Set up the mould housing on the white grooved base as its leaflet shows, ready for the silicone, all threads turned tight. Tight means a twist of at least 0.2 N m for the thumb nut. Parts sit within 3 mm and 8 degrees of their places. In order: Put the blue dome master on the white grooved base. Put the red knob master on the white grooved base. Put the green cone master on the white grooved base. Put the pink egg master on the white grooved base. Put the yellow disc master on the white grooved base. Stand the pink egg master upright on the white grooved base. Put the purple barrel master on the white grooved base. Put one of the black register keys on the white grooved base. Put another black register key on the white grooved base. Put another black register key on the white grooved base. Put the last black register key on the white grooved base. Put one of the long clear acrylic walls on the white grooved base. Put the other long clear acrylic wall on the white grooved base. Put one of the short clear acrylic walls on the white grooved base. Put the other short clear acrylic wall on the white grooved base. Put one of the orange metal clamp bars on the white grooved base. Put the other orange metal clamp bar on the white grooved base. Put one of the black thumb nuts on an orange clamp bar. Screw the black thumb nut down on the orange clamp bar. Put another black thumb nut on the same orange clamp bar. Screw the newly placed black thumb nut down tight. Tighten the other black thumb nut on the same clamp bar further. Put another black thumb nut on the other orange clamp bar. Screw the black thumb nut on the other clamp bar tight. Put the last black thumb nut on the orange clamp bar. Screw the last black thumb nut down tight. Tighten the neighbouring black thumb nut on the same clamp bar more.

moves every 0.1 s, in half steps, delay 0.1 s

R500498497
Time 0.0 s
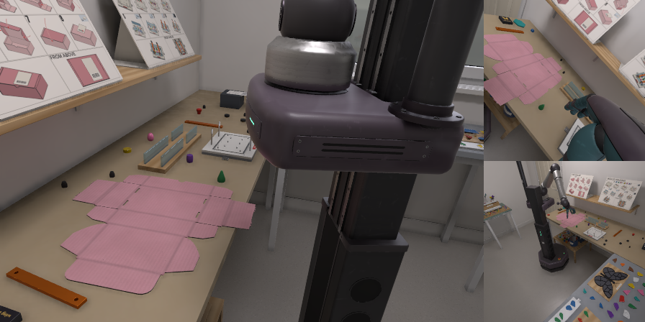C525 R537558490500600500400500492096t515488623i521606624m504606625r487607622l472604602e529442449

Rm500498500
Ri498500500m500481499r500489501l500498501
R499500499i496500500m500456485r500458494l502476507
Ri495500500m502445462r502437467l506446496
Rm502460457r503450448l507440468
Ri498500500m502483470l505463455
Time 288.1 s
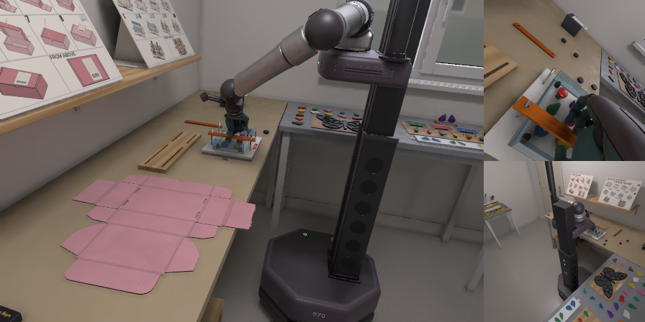C525 R496615542500600500522500598024t516520606i516574608m506544574r490541566l479539560e551510473

R500456530
R499454556
R498468592
R497484616
R496500631500502500500e420506557
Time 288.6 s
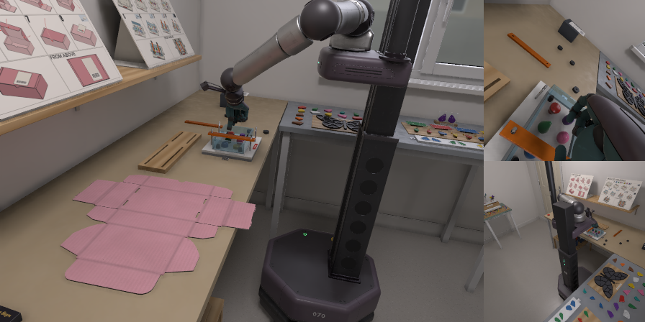C525 R495607555500600500522500598024t516520606i516574608m506544574r490541566l479539560e544504477

R496508636
R496510636
R496510636
R494510635
R489512635
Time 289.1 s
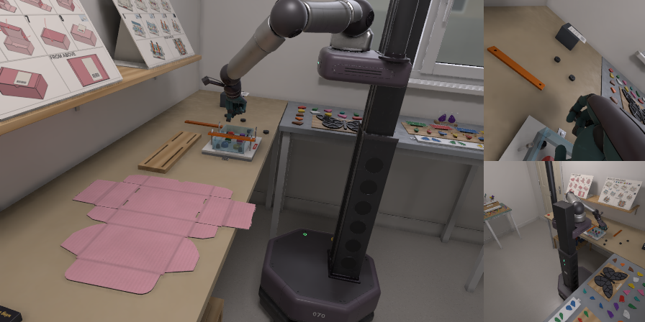C525 R494609583500600499523501597024t516520606i516574608m506544574r490541566l479539560e525506493

R480516632502502501500e431526599
R466520627e440536600
R446524614e450548598
R427528599e461556595
R410530575e475564582
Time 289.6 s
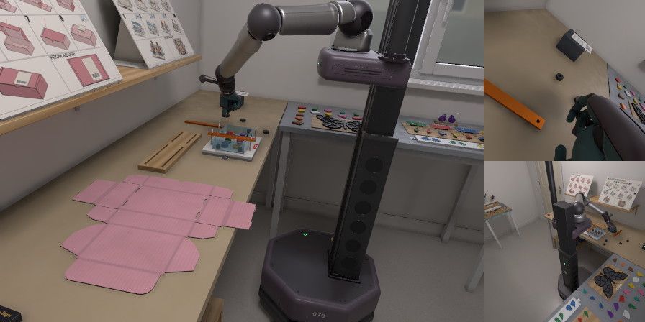C525 R485614608500600500524500597024t516520606i516574608m506544574r490541566l479539560e513513514

R402530552
R408528532
R421524521
R440518515
R456512510
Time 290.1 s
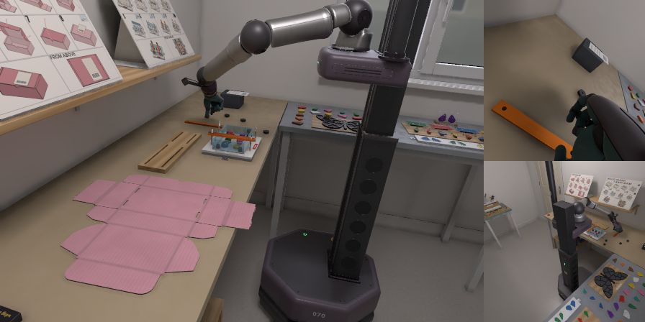C525 R467620616500600500524500597024t516520606i516574608m506544574r490541566l479539560e510524528

R474508506
hold
hold
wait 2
R503512499t501505500i501495500
R503526499500502500500
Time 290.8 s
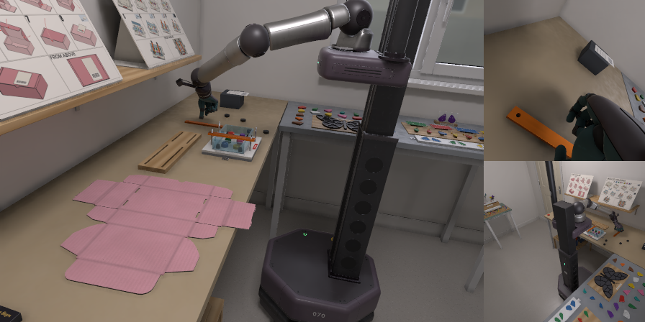C525 R463621617500600500524500597023t516520606i516573608m506544574r490541566l479539560e510525530

R502540501i501495500
R502544501t500502500i500495500
R502538501t500502500i500495500
R504530502t500502500i500495500
R502518501t500503500i500495500
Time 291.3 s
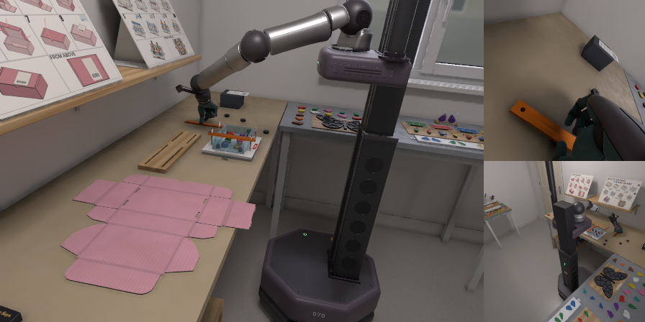C525 R463628616500600500524500597014t517526607i517566608m506544574r490541566l479539560e511531533

R502510501t500503500i500495500
R502504501t500499500i501495500
Rt500501499i500498499
Rt501505498i501496498m500500497r500500498l500500498
Rt501509497i501494497r500500497l501500497
